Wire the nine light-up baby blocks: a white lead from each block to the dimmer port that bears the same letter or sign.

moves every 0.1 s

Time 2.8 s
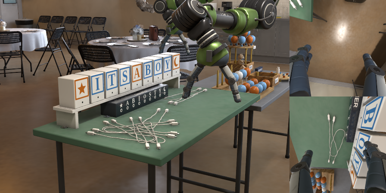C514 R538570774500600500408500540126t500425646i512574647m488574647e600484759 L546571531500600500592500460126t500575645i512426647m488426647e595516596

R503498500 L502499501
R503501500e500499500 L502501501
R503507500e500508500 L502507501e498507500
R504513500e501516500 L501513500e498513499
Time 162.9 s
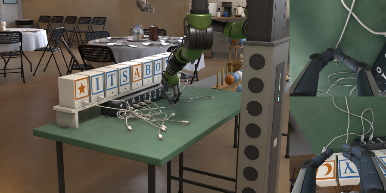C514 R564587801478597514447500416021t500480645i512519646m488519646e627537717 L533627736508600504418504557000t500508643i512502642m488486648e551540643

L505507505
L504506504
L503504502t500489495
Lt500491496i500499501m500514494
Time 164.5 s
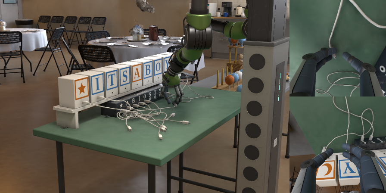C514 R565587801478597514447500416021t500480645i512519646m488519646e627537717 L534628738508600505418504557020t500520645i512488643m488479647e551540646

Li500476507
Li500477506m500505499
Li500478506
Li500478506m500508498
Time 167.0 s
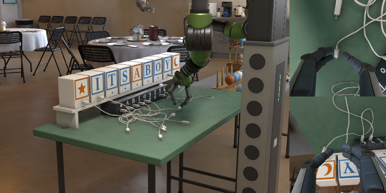C514 R565587801478597514447500416021t500480645i512519646m488519646e627537717 L540626718487599500409488539022t500520645i512481647m488482646e550540633

L499514499
L499509500
hold
hold
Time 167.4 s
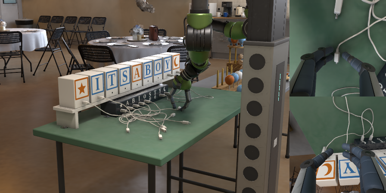C514 R565587801478597514447500416021t500480645i512519646m488519646e627537717 L540630718487599500409488539022t500520645i512481647m488482646e551540634

Lt500496500i500505500m500504500
Lt500495500i500506500m500505500
Lt500495500i500506500
Lt500495500i500506500m500505500
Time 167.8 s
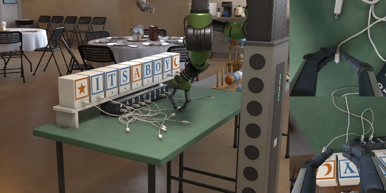C514 R565587801478597514447500416021t500480645i512519646m488519646e627537717 L540630718487599500409488539013t500516645i512485647m488485647e551540634

Lt500495500i500506500m500505500
Lt500495500i500506500m500505500
Lt500501500i500506500m500500499
Lt500495498i500504498m500504498
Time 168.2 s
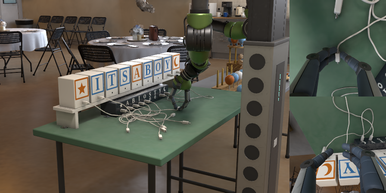C514 R565587801478597514447500416021t500480645i512519646m488519646e627537717 L540630718487599500409488539008t500514646i512490648m488487647e551540634

Lt500488495i500509496m500510497
Lt500482492i500513494m500514495
L500498500t500482492i500513494m500514495
L502489503501500497500m500514494
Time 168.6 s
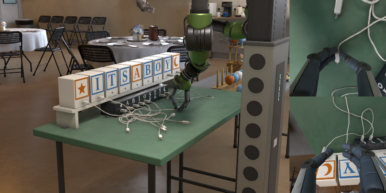C514 R565587801478597514447500416021t500480645i512519646m488519646e627537717 L540630718487599500409488539005t500512645i512492647m488488647e551540634

L503478506503500494500
L504467510505499489500
L504463511506499486500
L503472508504500489500
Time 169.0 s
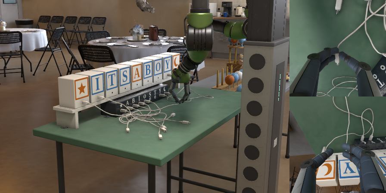C514 R565587801478597514447500415021t500480645i512519646m488519646e627537717 L541620721498600505407496538003t500511645i512494646m488488647e551540630

L502485504
L501495501501500498500
hold
hold
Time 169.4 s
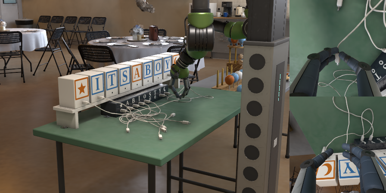C514 R565587801478597514447500416021t500480645i512519646m488519646e627537717 L541616723504600507407501538003t500511645i512494646m488488647e551539628

L499507496
L497513492499500499500
L496520489
L495522489499500498500
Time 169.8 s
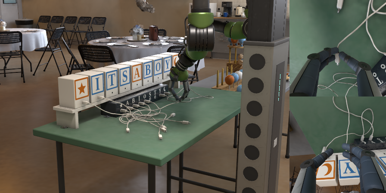C514 R565587801478597514447500416021t500480645i512519646m488519646e627537717 L541620721504600506407502538003t500511645i512494646m488488647e551539628

L496523490
L497521493
L499517496
L500513498t500488495i500508497m500511496
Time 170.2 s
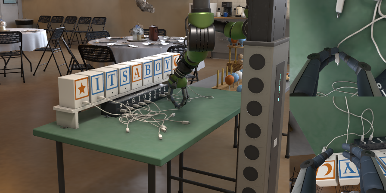C514 R565587801478597514447500416021t500480645i512519646m488519646e627537717 L539628718506600506407503538003t500511645i512494646m488488647e552539628

L500508499t500496499i500503499m500504499
Lt500501500i500499500m500499500
Lt500502500i500498500m500498500
Lt500503499i500496500m500497499
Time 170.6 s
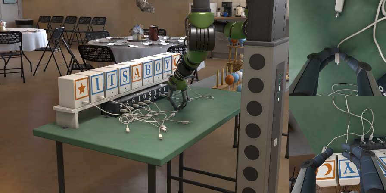C514 R565587801478597514447500416021t500480645i512519646m488519646e627537717 L539630718506600506407503538006t500513646i512493646m488486647e552539629

Lt500504499i500495500m500496499
Lt500505500i500490501
Lt500503500i500490501m500498500
Li500494501
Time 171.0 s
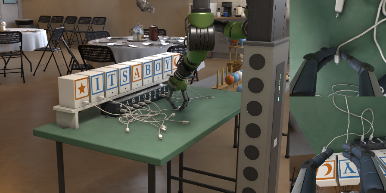C514 R565587801478597514447500416021t500480645i512519646m488519646e627537717 L539630718506600506407503538016t500518645i512485646m488483646e552539629

hold
hold
L501499501
L502499502t500497500i500504500m500504500
Lt500498499i500502499m500502499
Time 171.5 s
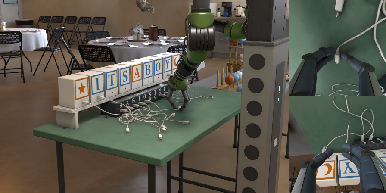C514 R565587801478597514447500416021t500480645i512519646m488519646e627537717 L540630718506600506407503538017t500518645i512483647m488483647e552539629

L501500501t500493498i500506498m500506498
Lt500499500i500501500m500501500
Lt500495499i500505499m500505499
Lt500491496i500508497m500508497
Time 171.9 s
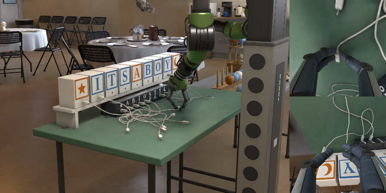C514 R565587801478597514447500416021t500480645i512519646m488519646e627537717 L540630719506600506407503538010t500514644i512487646m488487646e551539630

Lt500487494i500510496m500511496
L501501499t500490495i500507497m500509496
L501502499t500491497i500507498m500509497
L500503499t500496499i500504499m500506498
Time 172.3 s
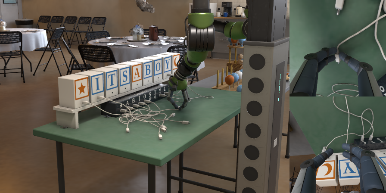C514 R565587801478597514447500416021t500480645i512519646m488519646e627537717 L540630719506600506407503538005t500511643i512490645m488487646e551539630

L500503499t500500501i500500501m500503500
Lt500499500m500503499
L501503499t500497499i500501500m500504499
Lt500495498i500503499
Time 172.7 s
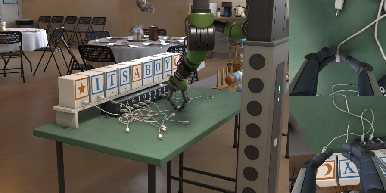C514 R565587801478597514447500416021t500480645i512519646m488519646e627537717 L540630719506600506407503538007t500513644i512489646m488488646e552540630

Lt500494498i500504499m500505499
Lt500493497i500504498m500505498
Lt500492497i500505498m500506498
Lt500491497m500507498
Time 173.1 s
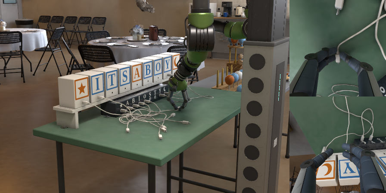C514 R565587801478597514447500416021t500480645i512519646m488519646e627537717 L540630719506600506407503538007t500513644i512490645m488489646e551540630

Li500506498
Lt500490496m500508497
Lt500489496i500507498
L500500499t500488495i500508497m500509496
L499493499500498500500
L496485501500496500500t500487494i500509496m500511496
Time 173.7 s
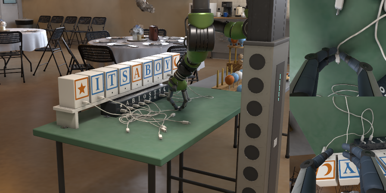C514 R565587801478597514447500416021t500480645i512519646m488519646e627537717 L540630719506600506407503537006t500512644i512490645m488488646e552540630

L489475504500486500500
L481468508500475500500
L471466514499464501500
L462467520499457501500
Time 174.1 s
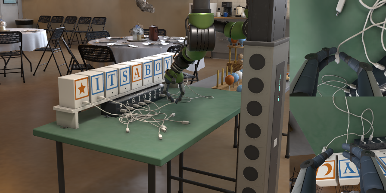C514 R565587801478597514447500416021t500480645i512519646m488519646e627537717 L534620721504600507401503513005t500512643i512490645m488488646e552540632

L456469524499453501500
L453471525498452501500
L452475527498452502500
L451479528498454502500
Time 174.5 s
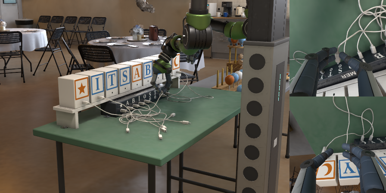C514 R565587801478597514447500416021t500480645i512519646m488519646e627537717 L517610729499600507410502457005t500512643i512490645m488488646e550540649

L455485527498459501500
L460490524498467501500
L469495519499479500500
L477498514
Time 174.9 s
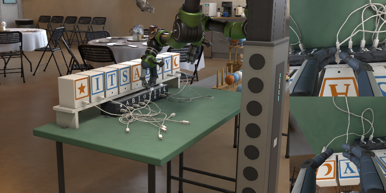C514 R564587801478597514447500416021t500480645i512519646m488519646e627537716 L502607738496600503435500424005t500512643i512490645m488488646e543535668

L487499508500497500500
hold
hold
hold
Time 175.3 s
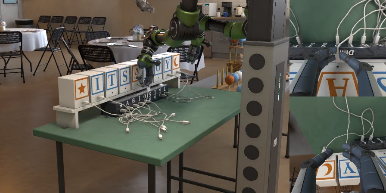C514 R565587801478597514447500416021t500480645i512519646m488519646e628537716 L499606740496600503437500422005t500512643i512490645m488488646e541534672

hold
hold
L499498501
L498497502
L496497503
